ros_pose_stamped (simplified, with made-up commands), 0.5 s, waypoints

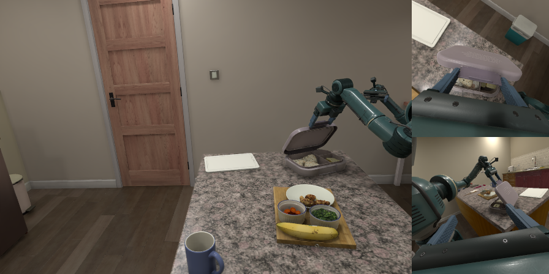R 383 -76 255, -27 96 -7, 96 27 1, 110. L 397 425 230, 48 -19 -85, -37 -93 -1, 90. Base. Camera -220 1544 597, 76 -57 -32, -62 -78 -7
right_pose: {position: {x: 0.3828, y: -0.0756, z: 0.2554}, orientation: {x: -0.438, y: -0.586, z: -0.415, w: 0.542}}
right_gripper: {position: 0.1100}
left_pose: {position: {x: 0.3968, y: 0.4249, z: 0.2305}, orientation: {x: 0.945, y: -0.184, z: 0.265, w: 0.048}}
left_gripper: {position: 0.0897}
base: {forward: 0.0000, left: 0.0000, turn_left: 0.000}

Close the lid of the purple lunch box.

right_pose: {position: {x: 0.3832, y: -0.0754, z: 0.2553}, orientation: {x: -0.438, y: -0.585, z: -0.415, w: 0.542}}
left_pose: {position: {x: 0.3144, y: 0.4603, z: 0.1104}, orientation: {x: 0.930, y: -0.180, z: 0.314, w: 0.059}}
left_gripper: {position: 0.0865}
